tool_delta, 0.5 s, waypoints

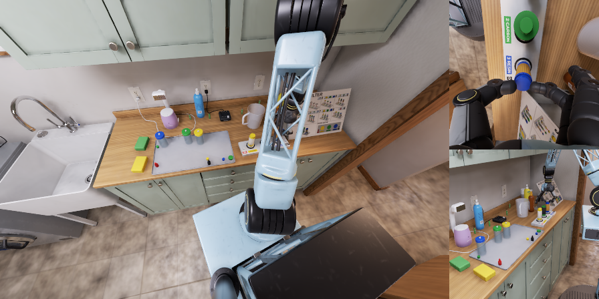R 361 702 657, 1 100 0, -23 0 97, 23, tips 0 -26 156, 30 95 176, 0 21 159, -30 95 176. Camera 1733, 0 81 58, 100 0 0

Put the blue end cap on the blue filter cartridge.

R500500500500500500485t500504500i500517491m500493499r500516491
